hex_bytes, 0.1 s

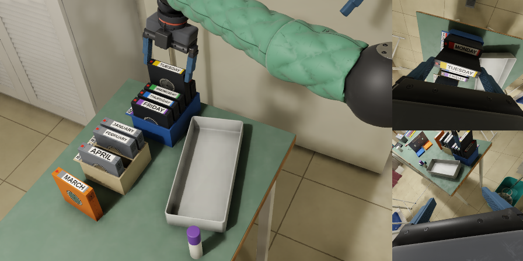R 265 615 914, -67 65 -36, -35 16 92, 110. L -115 727 839, -19 98 -10, 86 12 -49, 103. Camera 887, -5 75 66, 100 7 0

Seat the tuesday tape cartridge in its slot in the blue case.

8008017FF800800800000808804831800800800277
